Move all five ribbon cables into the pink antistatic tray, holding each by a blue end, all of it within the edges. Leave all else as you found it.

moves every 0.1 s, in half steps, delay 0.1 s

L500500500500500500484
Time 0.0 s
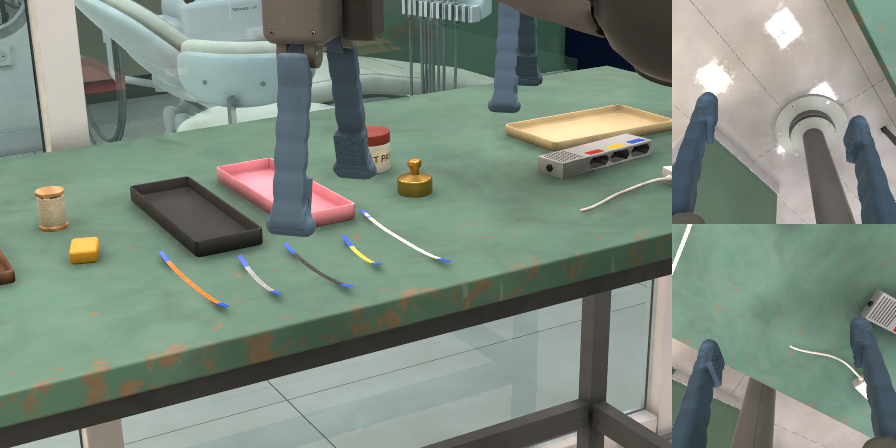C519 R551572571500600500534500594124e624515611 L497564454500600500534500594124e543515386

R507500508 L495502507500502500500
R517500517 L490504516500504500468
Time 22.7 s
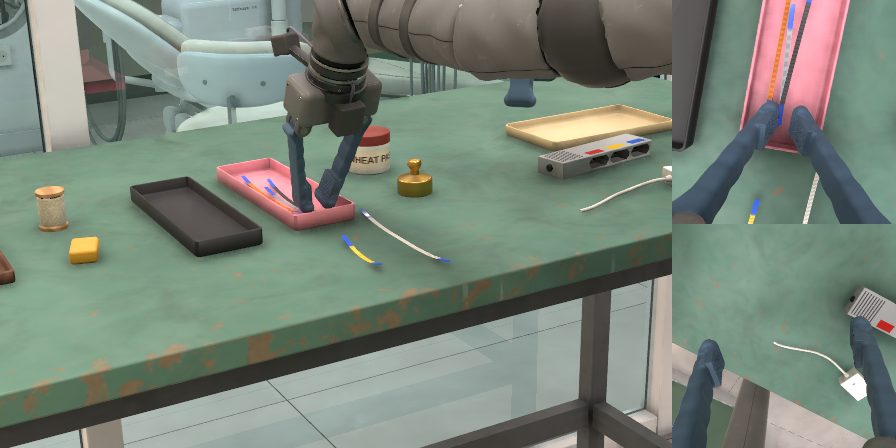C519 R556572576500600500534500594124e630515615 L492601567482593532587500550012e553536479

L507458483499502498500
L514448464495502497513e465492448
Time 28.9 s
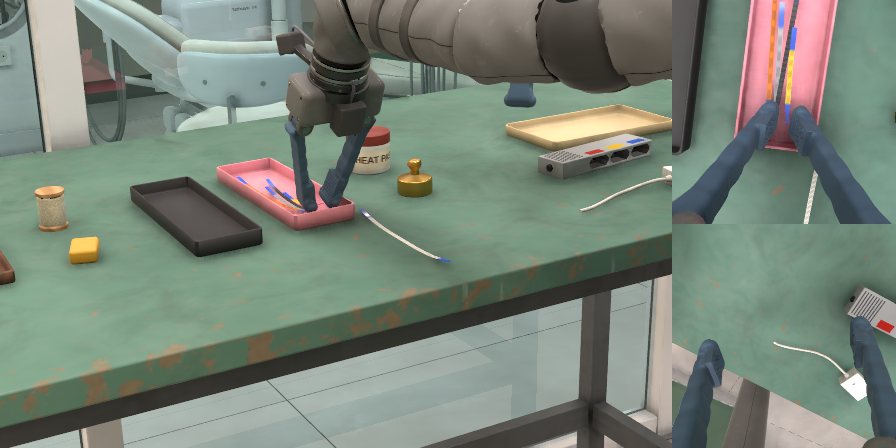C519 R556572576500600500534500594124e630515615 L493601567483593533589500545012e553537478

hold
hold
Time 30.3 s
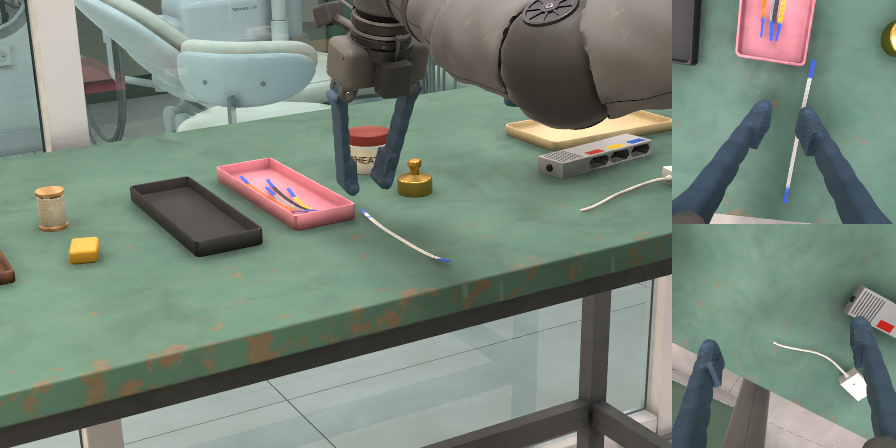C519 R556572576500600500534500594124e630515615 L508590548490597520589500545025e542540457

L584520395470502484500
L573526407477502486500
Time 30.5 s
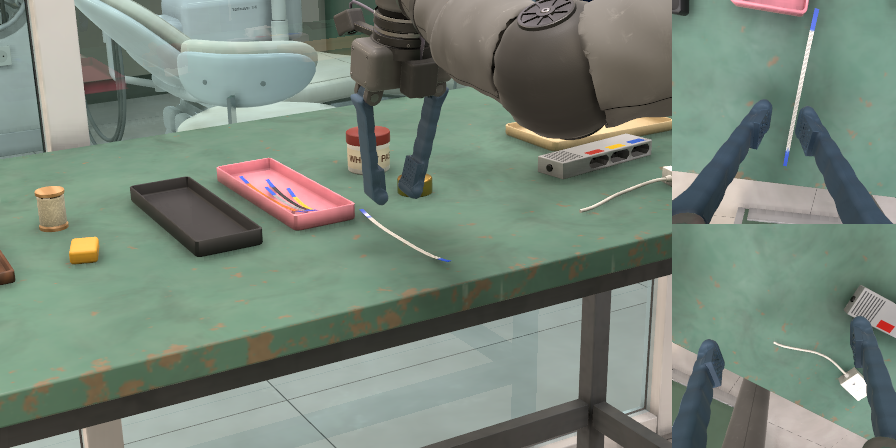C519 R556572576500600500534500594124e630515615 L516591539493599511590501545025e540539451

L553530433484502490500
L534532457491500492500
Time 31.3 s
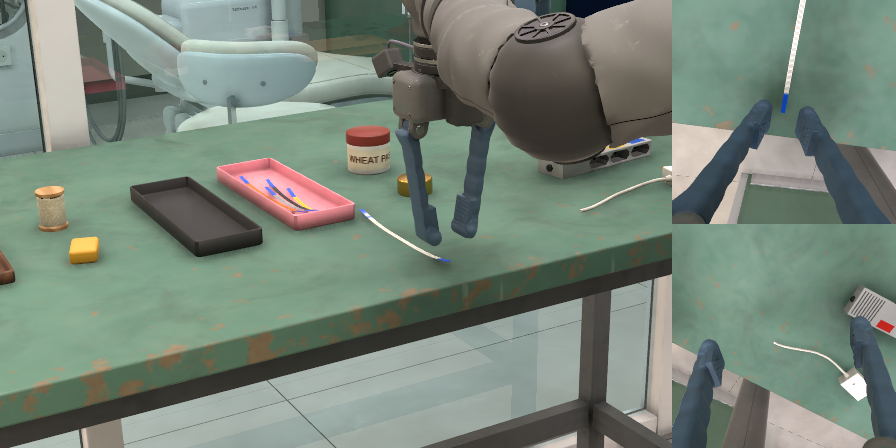C519 R556572576500600500534500594124e630515615 L527597525500600500590500544025e539541442

L500522500
L500536500
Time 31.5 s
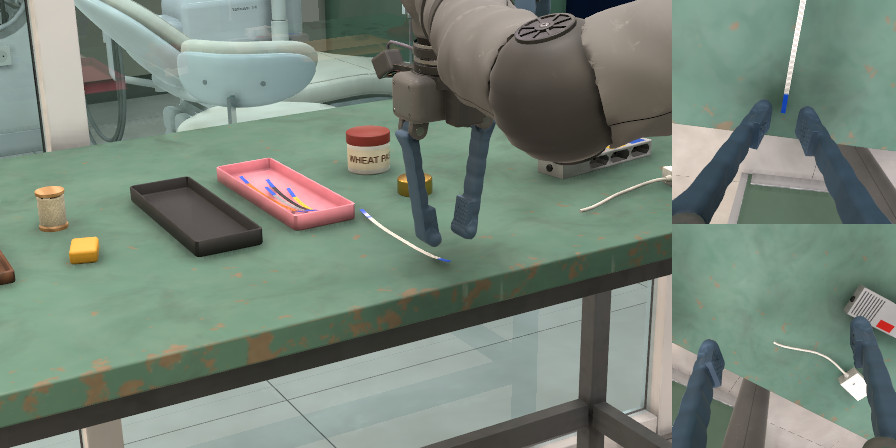C519 R556572576500600500534500594124e630515615 L527598525500600500590500544025e539541442

L500542500500500500488
L500536500
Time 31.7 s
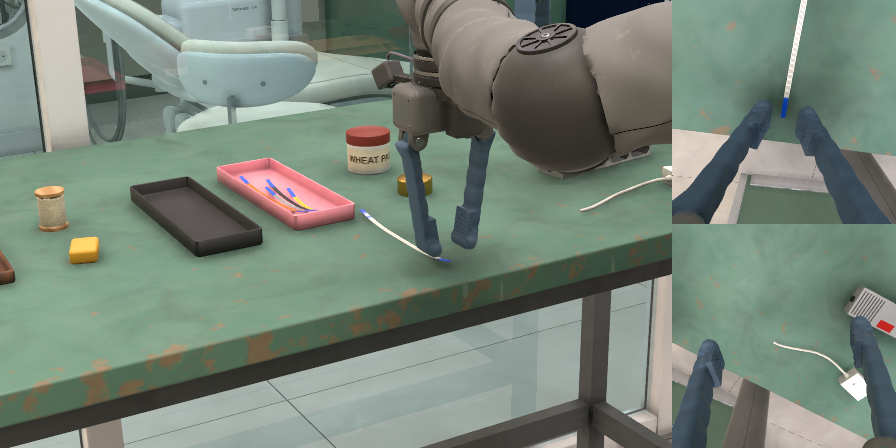C519 R556572576500600500534500594124e630515615 L527601525500600500590500544025e539543442

L500524500
hold
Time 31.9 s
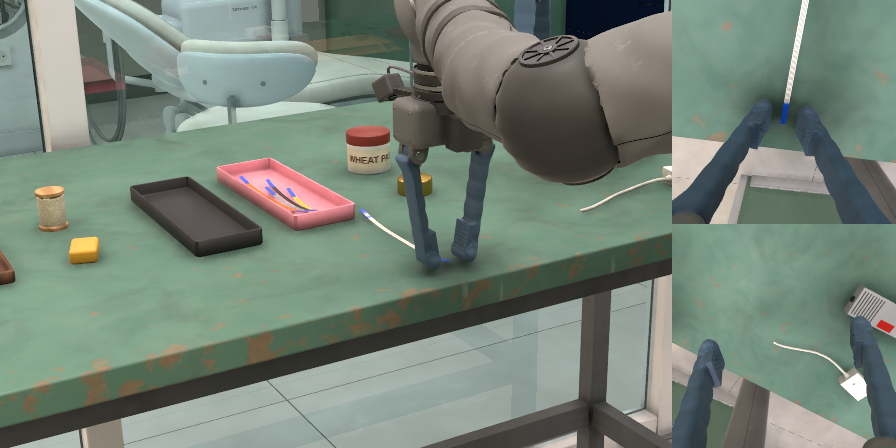C519 R556572576500600500534500594124e630515615 L527604525500600500590500544024e540545443

L498504501
hold
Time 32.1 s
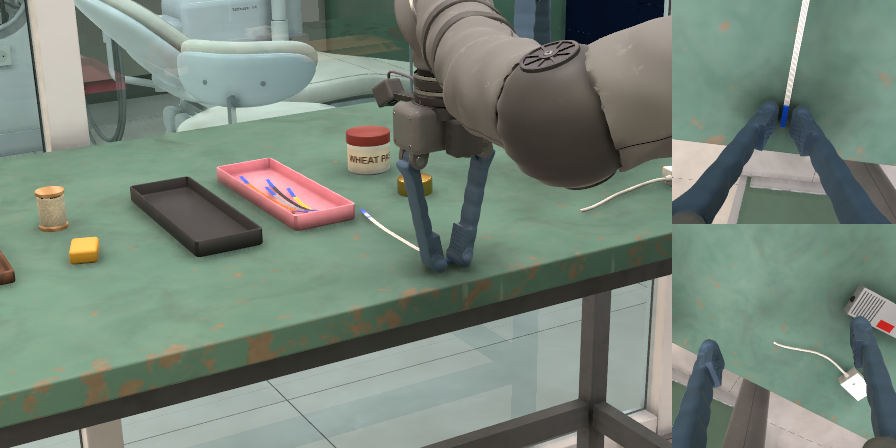C519 R556572576500600500534500594124e630515615 L527605525500600500590500544013e540546443

L500500500500500500493
hold
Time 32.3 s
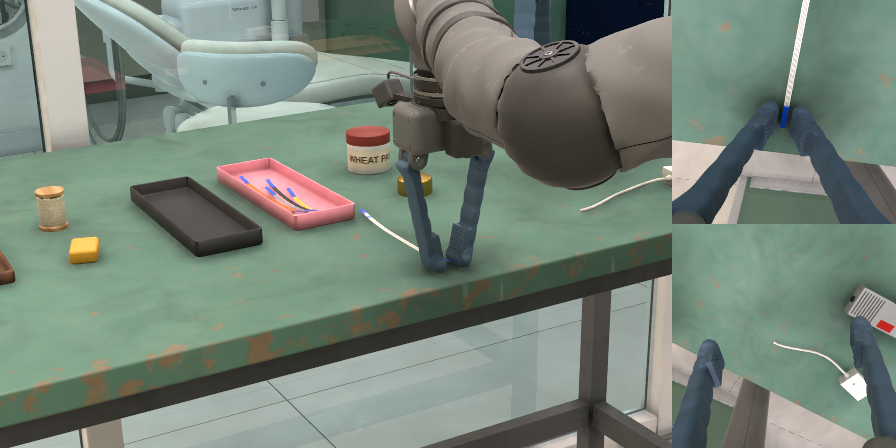C519 R556572576500600500534500594124e630515615 L526605525500600500590500544008e540546443

hold
L500500500
hold
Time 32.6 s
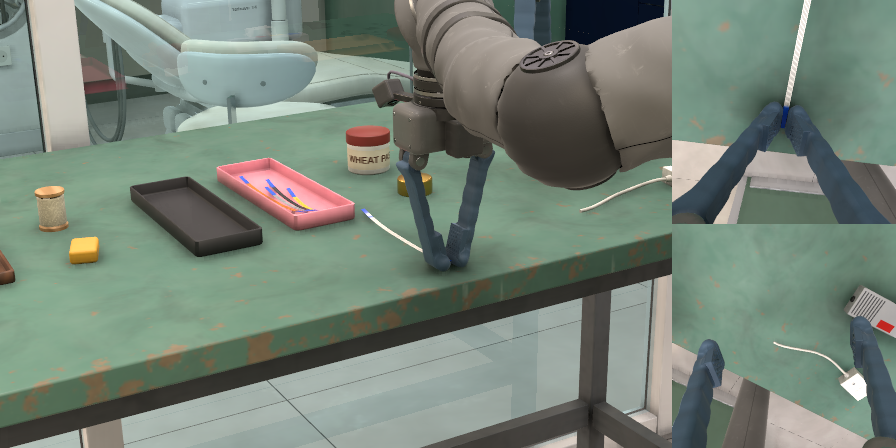C519 R556572576500600500534500594124e630515615 L527605525500600500590500544005e540546443

hold
L500490500501500502500
L500478500505500503500
L498462501514500507500
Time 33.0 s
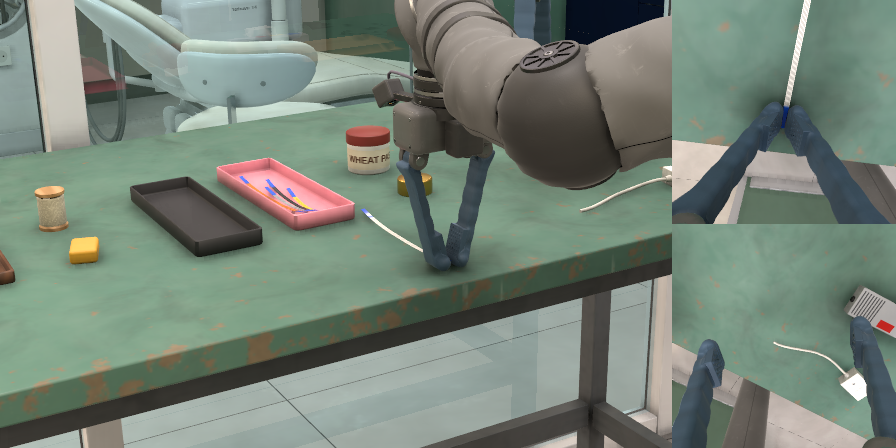C519 R556572576500600500534500594124e630515615 L527605525500600500590500544004e540545443

L498454504522500510500
L497448505532500515500
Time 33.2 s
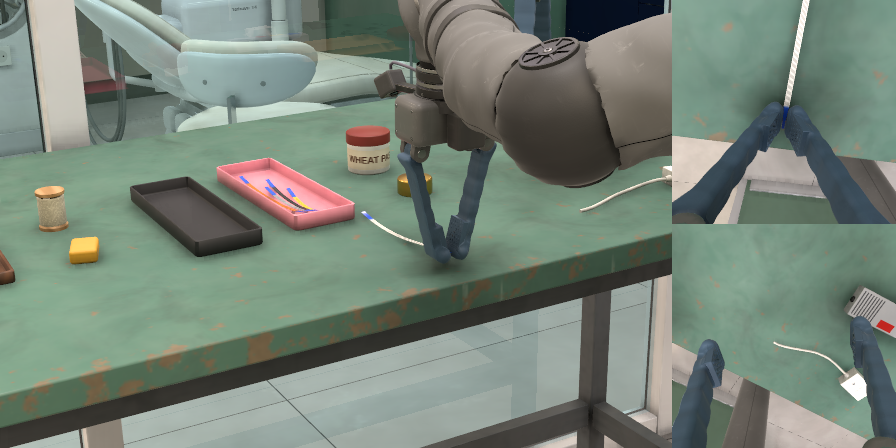C519 R556572576500600500534500594124e630515615 L527602525498600503590500544004e539545441

L495444510536500517500
L480442526533500516500
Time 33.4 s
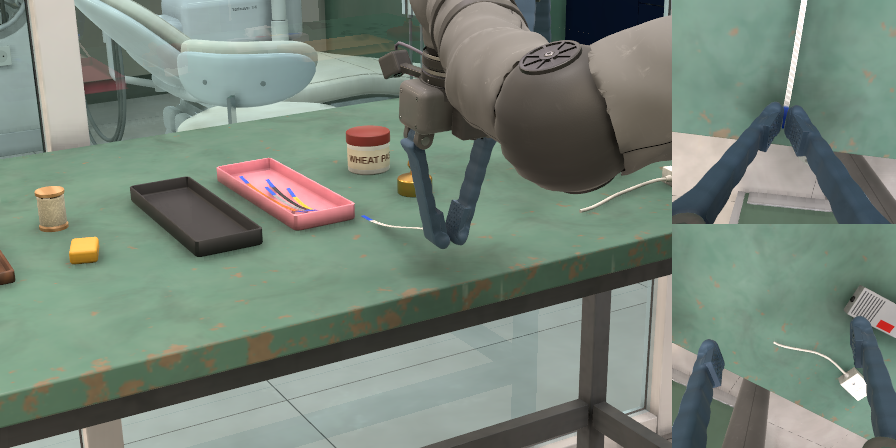C519 R556572576500600500534500594124e630515615 L526597526494599511590500544004e539545436

L463444548523502514500e502504506
L442456574513502512500
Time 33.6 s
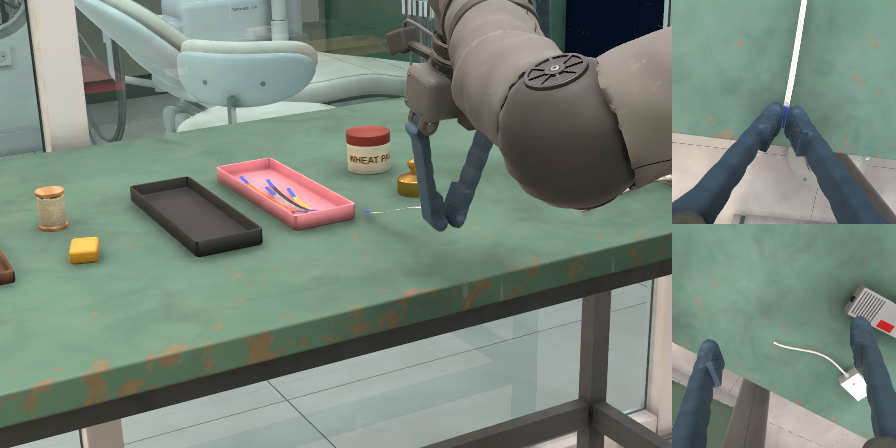C519 R556572576500600500534500594124e630515615 L525593527489597522590500544003e539546431

L430472593506502510500
L422488602502502509500
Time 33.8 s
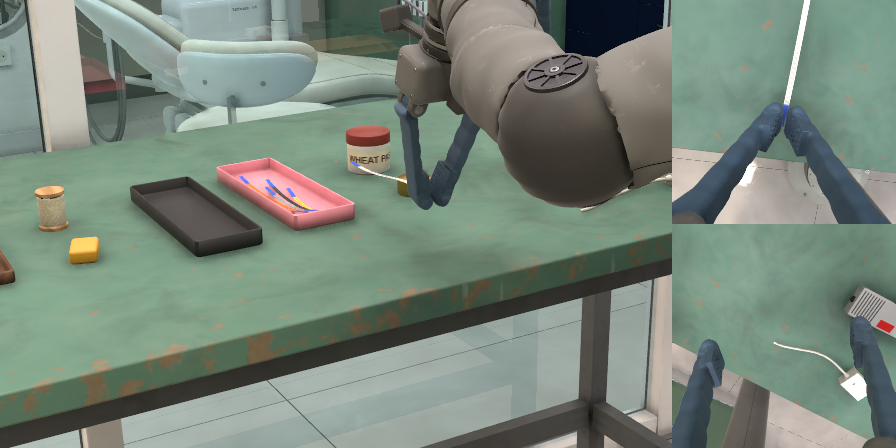C519 R556572576500600500534500594124e630515615 L521588532486595526590501543003e539546434

L419498605499502508500
L419504605499502508500
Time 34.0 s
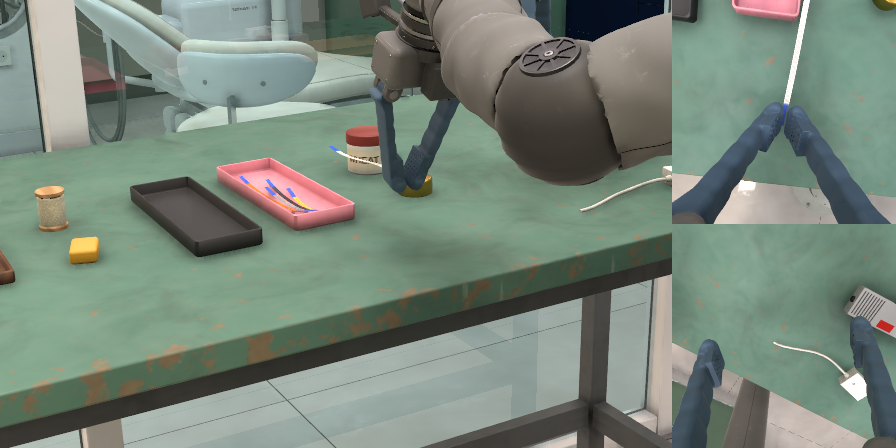C519 R556572576500600500534500594124e630515615 L514587541484595527590503543003e540544443

L421510604501502510500
L425514597501502510500
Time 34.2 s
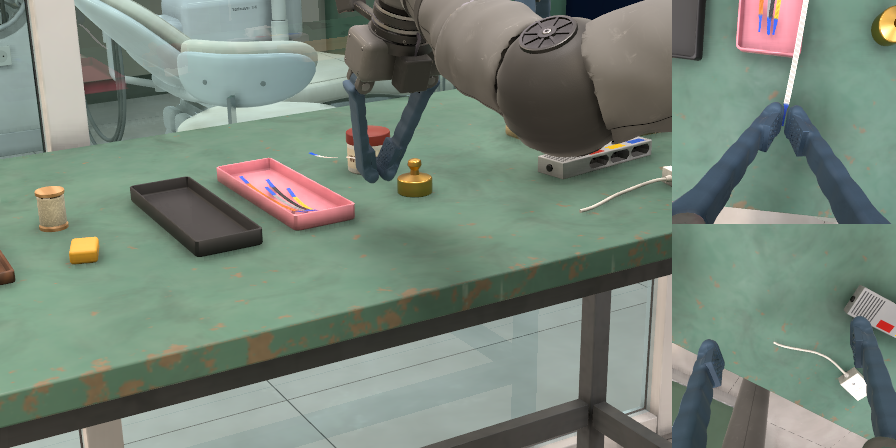C519 R556572576500600500534500594124e630515615 L507587550483595527591504542003e542542454

L435518586
L450518565501502507500
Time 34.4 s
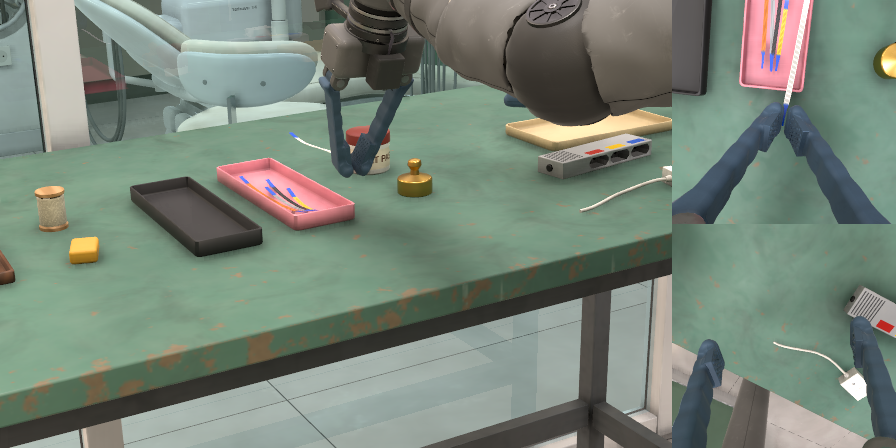C519 R556572576500600500534500594124e630515615 L501588558481595527591506541003e545539465

L464518544
L479512524
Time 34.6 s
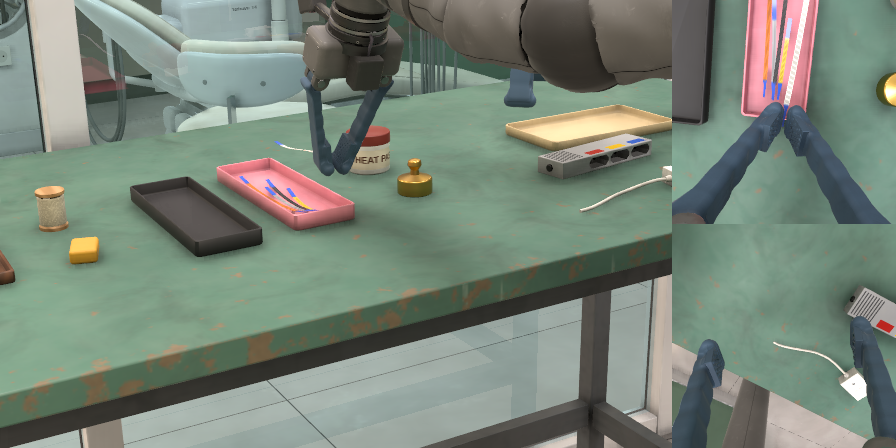C519 R556572576500600500534500594124e630515615 L496590565481594527591507541003e550535475

hold
hold
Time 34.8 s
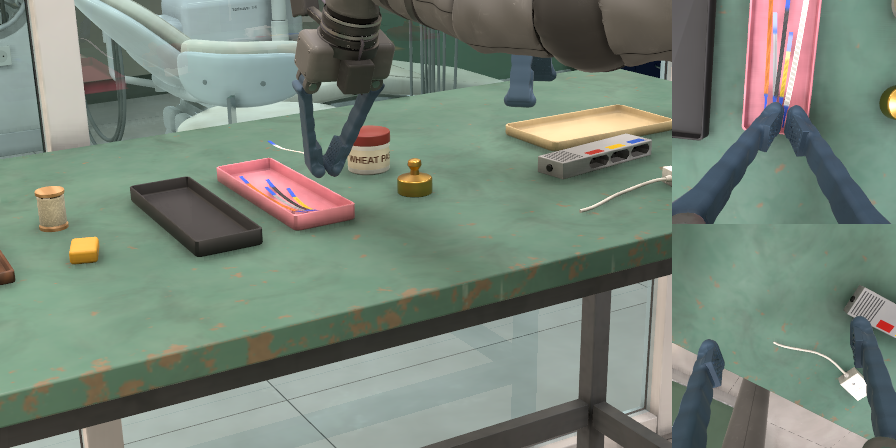C519 R556572576500600500534500594124e630515615 L494591567480594527591508541003e553533479

hold
hold
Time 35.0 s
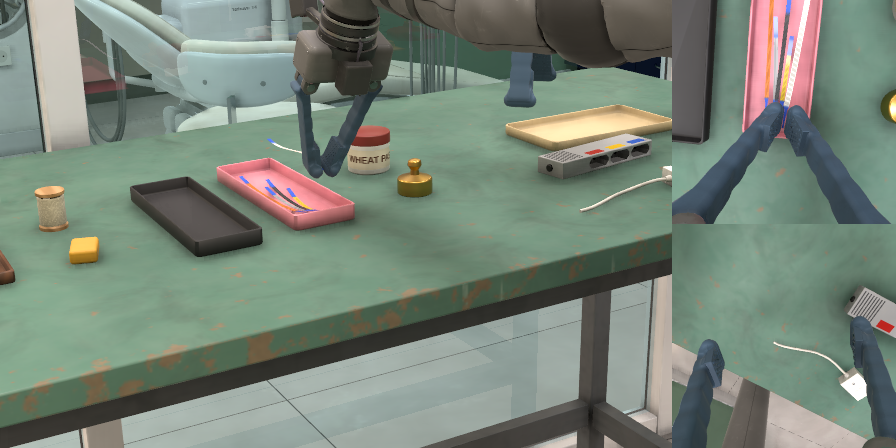C519 R556572576500600500534500594124e630515615 L494591568479594527591508541003e553533480

hold
hold
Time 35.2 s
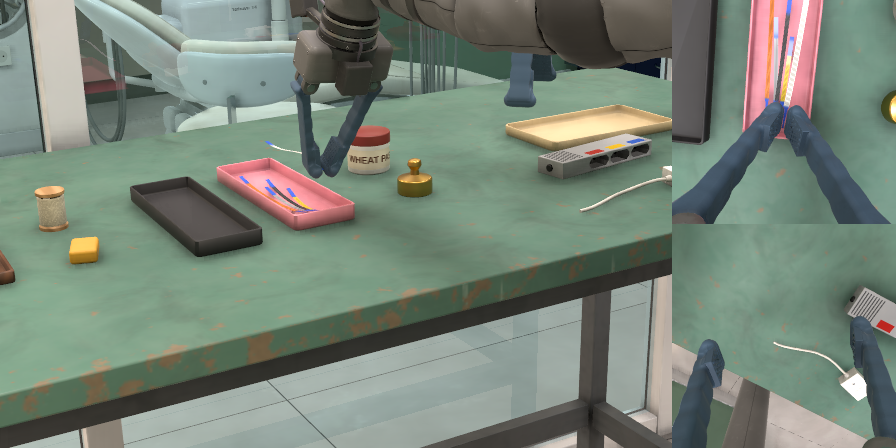C519 R556572576500600500534500594124e630515615 L494591568479594527591509541003e553533480

hold
L500514500
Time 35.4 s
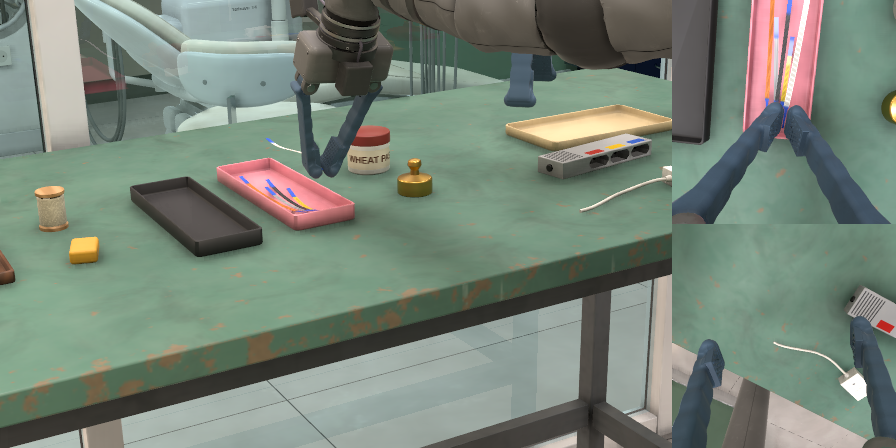C519 R556572576500600500534500594124e630515615 L494591568479594527591509541003e553533480

L500528500
L500546500
